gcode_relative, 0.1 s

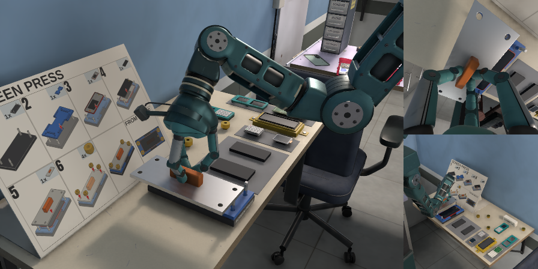R 487 124 944, 0 3 -100, -23 -97 -3, 12, tips 0 -24 152, 8 5 147, -8 5 148. Base. Camera 275 739 1392, 26 -83 -49, -95 -31 3

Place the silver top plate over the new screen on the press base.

G91 G1 X-0.6 Y-1.2 Z-0.3 A0.0 B0.0 C0.0 S0.0
M100 (index) 1.0 0.0 -0.2
M100 (middle) -1.0 0.0 -1.0
